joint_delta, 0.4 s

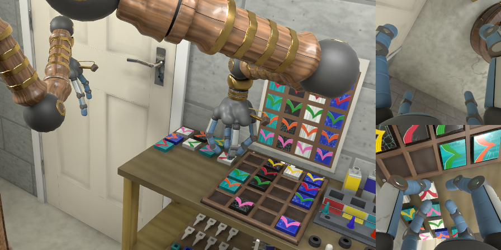R joints 44 75 -107 96 72 -75 -73, 671 -206 866, 0 0 -100, -64 77 0, 49, tips 0 -34 179, 34 0 178, 0 34 179, -34 0 179. L joints -40 24 79 113 -26 -116 41, 519 434 854, 0 0 -100, 0 -100 0, 195, tips 0 110 179, 110 0 179, 0 -110 179, -110 0 179. Torso joints 422. Base. Camera -280 -710 1461, 73 52 -44, 61 -78 10

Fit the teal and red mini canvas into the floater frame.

R392506487524496505337499t500500500i500500500m500499500r500500500 L500500501500501500500500 B500500500
